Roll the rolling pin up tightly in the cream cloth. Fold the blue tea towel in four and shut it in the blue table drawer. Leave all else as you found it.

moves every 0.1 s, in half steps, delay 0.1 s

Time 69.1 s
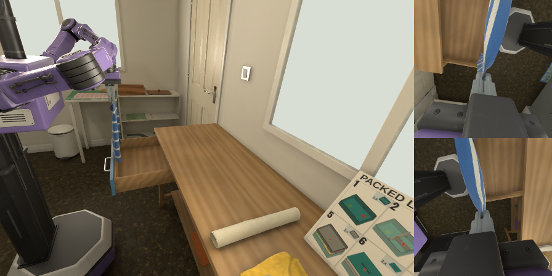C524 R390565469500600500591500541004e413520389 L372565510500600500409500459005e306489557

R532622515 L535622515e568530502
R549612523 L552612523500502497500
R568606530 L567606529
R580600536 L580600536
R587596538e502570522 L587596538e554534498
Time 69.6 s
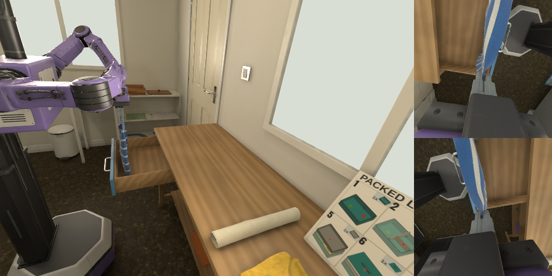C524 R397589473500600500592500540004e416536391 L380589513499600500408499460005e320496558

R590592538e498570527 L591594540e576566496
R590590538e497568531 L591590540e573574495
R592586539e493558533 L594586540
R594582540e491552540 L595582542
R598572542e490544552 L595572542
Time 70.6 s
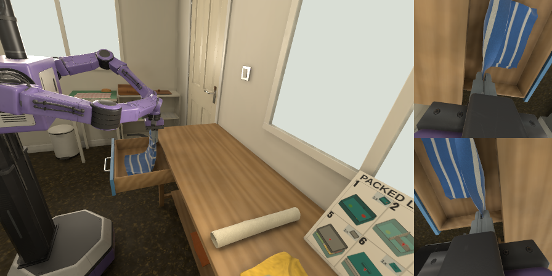C524 R434621489499600499592501540004e413556409 L417621529499600500408499460005e348525551

R587530538 L586532537
R569522532 L569524529
R556518525 L556518525
R549514523 L550514521
R537510517 L538512516
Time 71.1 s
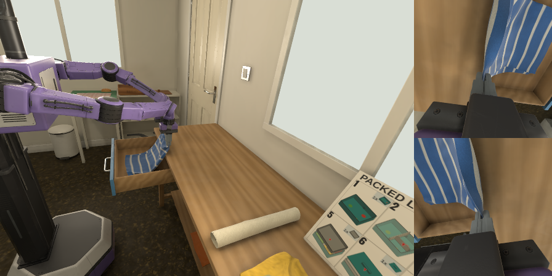C524 R451628496499600499592501540004e406558427 L433628537499600500408499460005e357540541

R522506511
L511502504
hold
hold
hold
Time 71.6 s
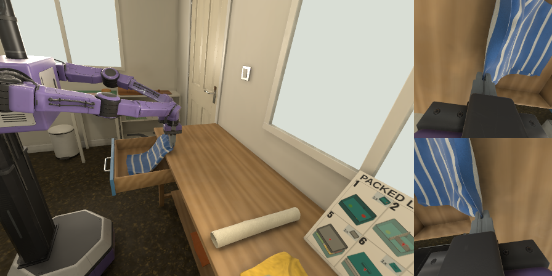C524 R456630498500600500592500540004e399557439 L438630539500600500408500460005e359547535

hold
hold
R483502495 L482502494
R466504486e551520416 L464504487
R450506479 L449506482e473456560
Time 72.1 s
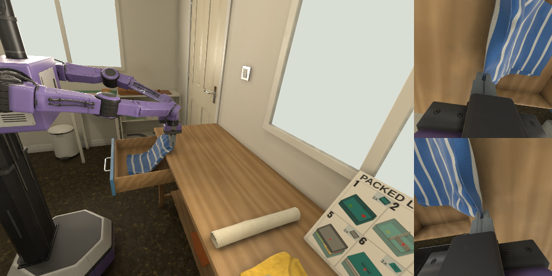C524 R455630498500600500592500540004e400557438 L438630538500600500408500460005e359546536

R444506475 L443508479
R432510472 L429512475
R410518467500500500500e528516411 L409518470500500500500
R392528461502500499500e525520406 L390526462500500497500
R381536457502500496500e517522412 L382536458502500496500
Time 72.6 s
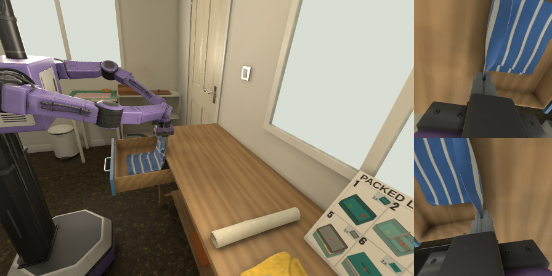C524 R444632494501600500592499540004e409561418 L426632534501600501408501460005e353536547

R380546455503500495500e510524423 L381546457502500493500
R384556457504500492500e502526435 L385556459504500492500
R392564461505500491500e496530447 L392564461503500490500
R402570463505500491500e492534458 L400568462503500490500
R411572466504500492500e488536466 L410572464503500490500
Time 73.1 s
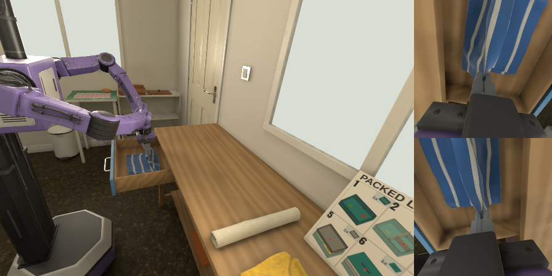C524 R421641485507600502591493540004e411566403 L403642526506600503409507460005e347527553

R421576468504500492500 L421572466504500492500
R433576471 L433574471502500493500e524528476
R444574475503500495500 L444572475e519542485
R457572481 L455572482500500497500e514554492
R465570485 L465568485e511556494
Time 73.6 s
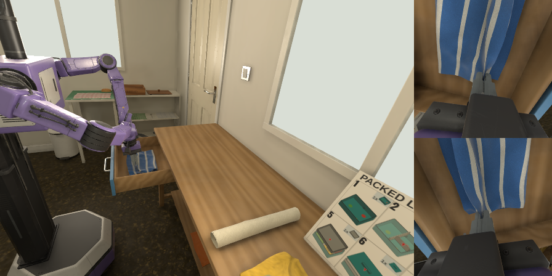C524 R405656479512599505591487539004e408573398 L387657520512599505409513460005e351530548

R474556490 L476556489e506548498
R485534494 L485534494
L493516498
hold
hold
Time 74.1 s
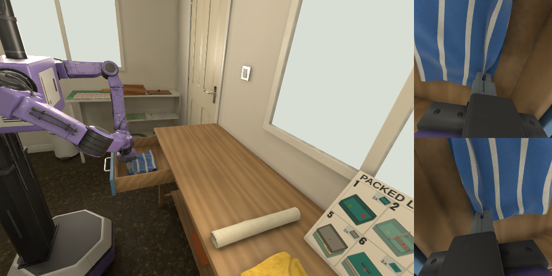C524 R400666477513599506591486539004e406578398 L382667518513599505409514460005e353538548

hold
R502502499
R502502499500500500514 L500500500500500500512
R498502497 L496500498
R495502497500500500512 L493500498500500500513
R489498496 L491498495
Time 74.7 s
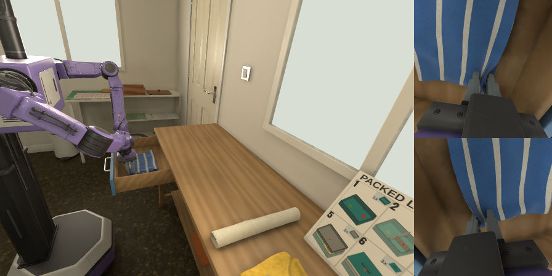C524 R400667477513599506591486539026e406578398 L382667518513599505409514460026e353539548

R489492496 L491494495
R492468496498500501500 L491470495500500503500
R495442497497500505503e514476489 L493442498498500504503
R496420498496500508500e518468488 L496420498498500507500
R496412498496500508500e518464488 L496412498498500507500
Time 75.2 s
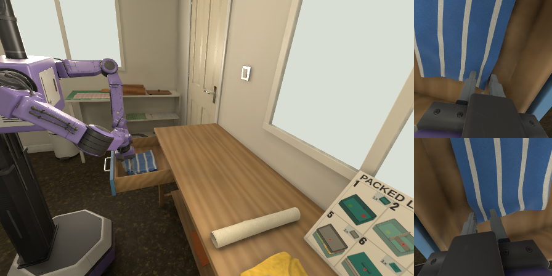C524 R398661476512599505591487540029e407576397 L380661517512599505409513460029e352535548

R496410498496500508500e520460489 L496410498496500508500
R496414498e519458492 L496414498496500508500
R497438500497500505500e515468496 L496438498
Re507482499
R500488500
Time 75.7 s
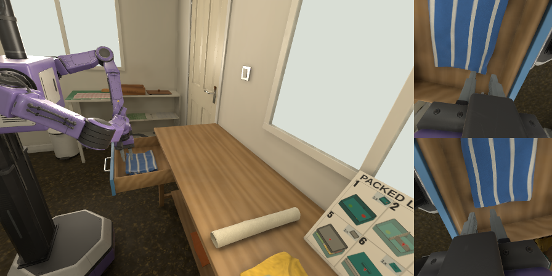C524 R398645476507600503591492540029e410569395 L380645516507600503409508460029e348520549

hold
hold
hold
R512480467500500503506 L469502471507500489493e512496480
R527460435498500504511 L438504442513500477486e518506478
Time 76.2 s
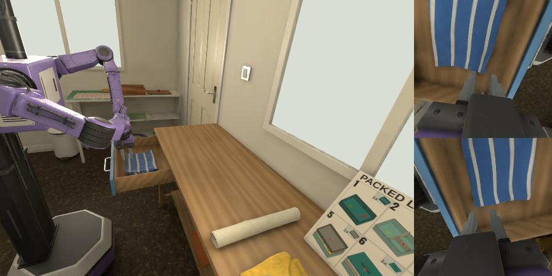C524 R398644476507600503592493540029e411568395 L379644516507600503409507460028e347519550

R539444408498500504500 L413506413515502468500e527528476
R543440397498500504505 L407502403516502462494e534558475
R543438397497500505500 L407502400514500460500
R544438398497500505505 L410502403513498459492
R544438398496500508500e475452395 L416514408511498463500
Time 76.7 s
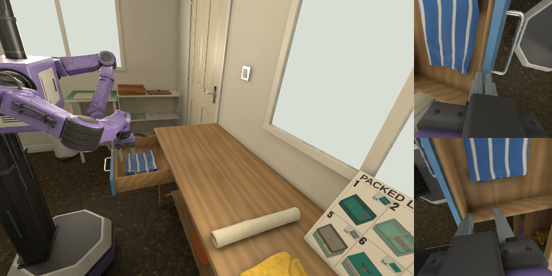C524 R405633458504600502592496540050e411560377 L362646500528595514413531463000e353525544

R541442401e468458403 L425530419509500467500
R529458428e475470433 L444560437508500475500
R516476459e484486464 L462586459505500483500
L485600481
L506598501
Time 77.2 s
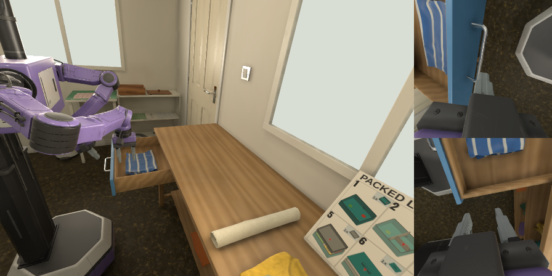C524 R411624442501600501592499540050e406553360 L350656486545587520420549465000e362550527

R500500500498500501500 L537570517
L564542528
L594518540
L612506551
L633500560
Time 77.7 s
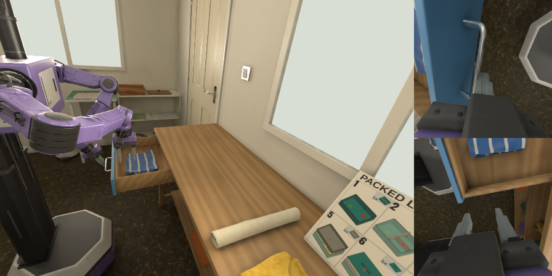C524 R411624442500600500592500540050e406553360 L359668490545587520421550465000e361556524

L640498563
L641496564e497456525
L640494563
L640492563
L640490563
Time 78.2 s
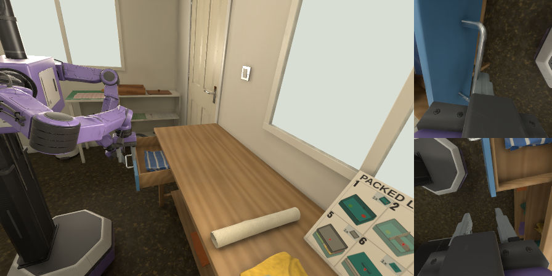C524 R411624442500600500592500540050e406553360 L386669502545587520420549465000e361547529

L641490564
L640488563502500496500
L636488561
R500500500 L627488557
L608488549
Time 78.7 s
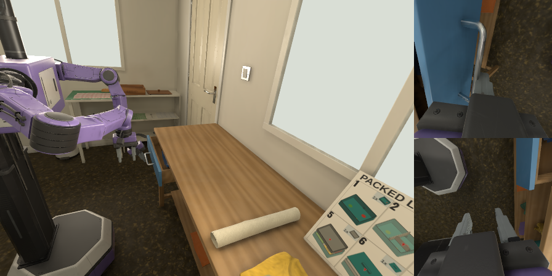C524 R411624442500600500592500540050e406553360 L413669514544587520420549465000e362545527

L588486540
L568486530
L554486523
L537486514
L522486508
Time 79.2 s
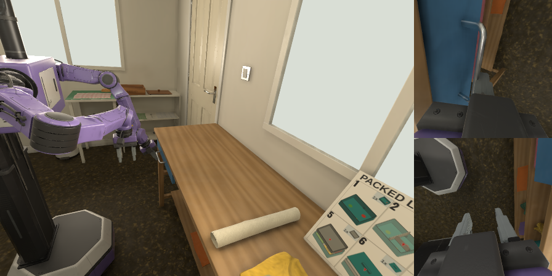C524 R412624442500600500592500540050e406553360 L428669521544587520420549465000e363548522

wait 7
R498500497
hold
hold
R499498498
hold
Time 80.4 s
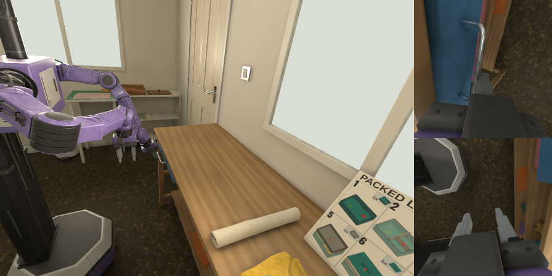C524 R412624442500600500592500540050e406553360 L429669521545587520420549465000e363549522

L503486500
L474482490
R499500498500500500507 L443474477500500500520
L420462464497500505500
R497500500500500500511 L415450461494500512540
L425432467491500520530
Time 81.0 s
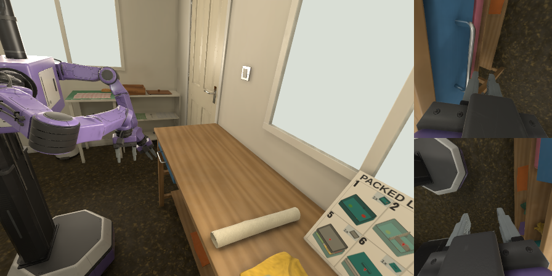C524 R411624442500600500592500540068e406553360 L421665517544588519420548465034e363543524

R501500502500500500512 L432418470488500527540e490386485
L436408472487500531500e484382480
R500498500 L440408473487498531500e477394493
L457432481490498523500e478426505
L473462488493500513500e486462508
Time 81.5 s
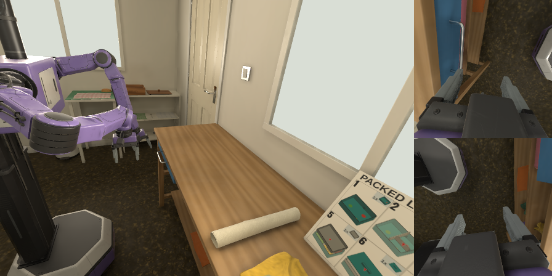C524 R411624442500600500592500540080e406553360 L408648512528595513413531462080e361522522

hold
hold
hold
hold
hold
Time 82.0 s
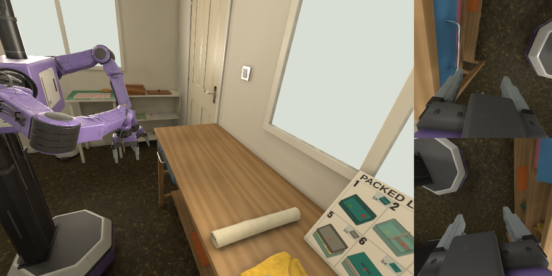C524 R411624442500600500592500540080e406553360 L406645511524596510412526462080e359517523

L500500500
hold
hold
hold
hold
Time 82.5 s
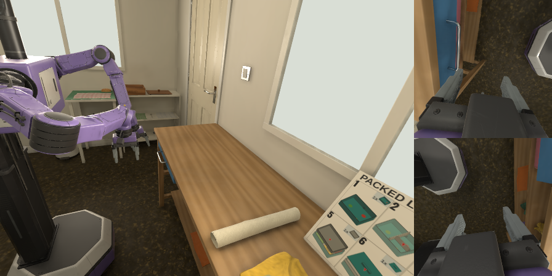C524 R411624442500600500592500540080e406553360 L406645511524596510412526462080e359517523

hold
hold
hold
hold
hold
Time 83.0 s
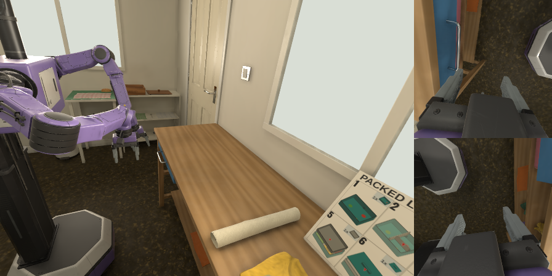C524 R411624442500600500592500540080e406553360 L406645511524596510412526462080e359517523

done
